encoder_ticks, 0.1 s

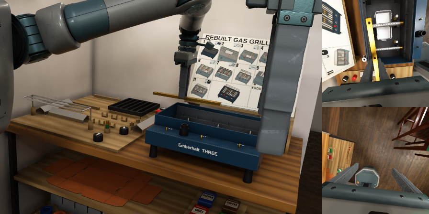R joints 116 19 -98 73 -66 98 -126, 668 -95 361, 0 0 -100, 0 -100 0, 128. L joints 113 16 101 95 68 72 -109, 392 712 182, -1 0 -100, -7 -100 0, 17. Torso joints 667. Base. Camera 644 -469 468, -26 92 -27, 95 29 8
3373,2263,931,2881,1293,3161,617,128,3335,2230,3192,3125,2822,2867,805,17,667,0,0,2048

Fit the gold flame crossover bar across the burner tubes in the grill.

3374,2263,932,2882,1293,3161,617,128,3310,2207,3214,3034,2826,2893,896,0,667,0,0,2048
